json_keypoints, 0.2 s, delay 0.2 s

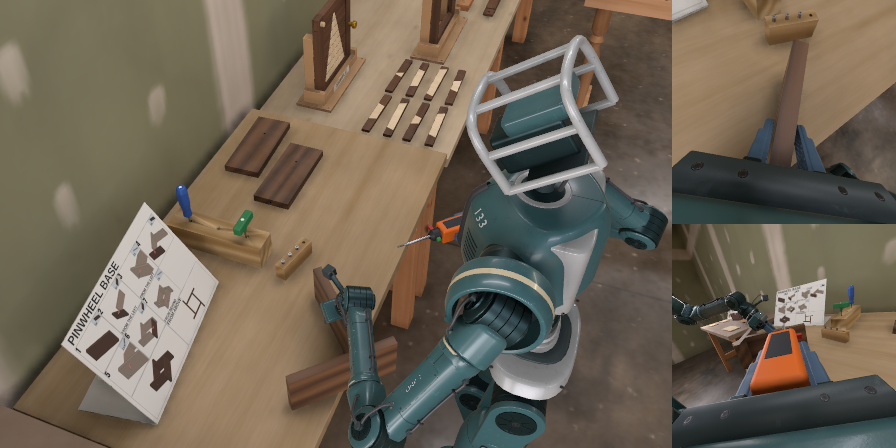R 212 -235 976, 72 69 -1, 69 -72 0, 42. L 418 33 890, 39 -43 -81, -72 -69 2, 30. Base. Camera 22 1015 2240, 26 -65 -71, -93 -36 -2
{"right": {"points": [124.7, -317.5, 977.5, 190.3, -212.4, 976.4, 232.9, -257.1, 976.4]}, "left": {"points": [370.9, 84.6, 988.1, 399.8, 15.8, 890.9, 435.7, 50.1, 890.0]}, "base": [0.0, 0.0, 0.000]}

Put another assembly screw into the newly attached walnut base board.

{"right": {"points": [124.7, -317.4, 977.8, 193.7, -216.0, 977.0, 229.4, -253.4, 977.2]}, "left": {"points": [368.4, 89.0, 1016.3, 397.2, 20.2, 919.1, 433.1, 54.5, 918.1]}}
